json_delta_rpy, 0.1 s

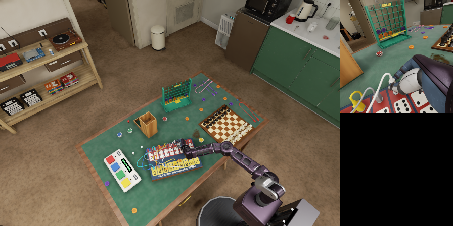R 709 2 80, 70 34 -63, 41 -91 -3, 2, tips 13 29 105, 14 49 107, 6 38 55, -9 36 48, -18 34 44. Base. Camera 201 506 1472, 44 -39 -81, -66 -75 0

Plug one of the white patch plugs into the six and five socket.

{"arm": {"position": {"x": -1.4, "y": -0.2, "z": -0.6}, "rotation": {"roll": -0.6, "pitch": 0.6, "yaw": 0.0}, "grip": 0.00}}
